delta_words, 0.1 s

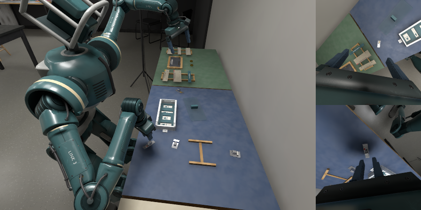R -45 581 523, 21 95 21, -73 1 69, 23. L 129 341 980, 34 94 8, -78 32 -54, 110. Base. Camera 645, 0 62 79, 100 0 0

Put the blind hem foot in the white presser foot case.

R right 1 down 3 cw 1
